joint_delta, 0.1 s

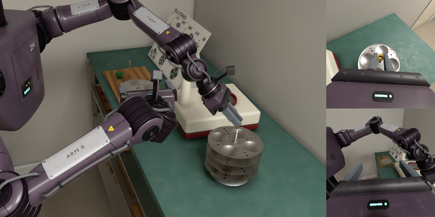R joints 61 48 -43 96 -61 54 -130, 472 -51 368, -26 96 -9, 96 27 2, 110. L joints 108 19 -120 73 -38 -9 -45, 749 64 209, 70 -16 -70, -23 -97 0, 17. Torso joints 704. Base. Camera 575 -922 837, -5 85 -52, 100 8 4

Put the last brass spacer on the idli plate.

L495498499498503497500483 B500500500
